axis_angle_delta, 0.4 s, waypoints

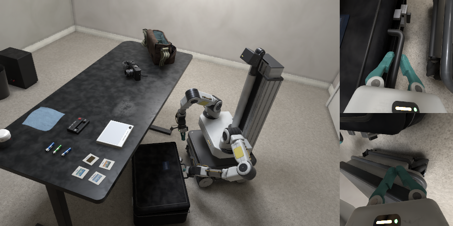R 267 -135 215, -10 49 -87, 17 -85 -50, 0. L 316 151 181, 21 -66 -72, -94 5 -33, 9. Camera 815 1239 1578, -23 -76 -61, -97 21 10

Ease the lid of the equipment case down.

right position: 0.0 0.0 0.0
left position: -0.2 0.1 -1.2; rotation: 0.58 -0.21 -0.79 0.2; gripper: 0.9
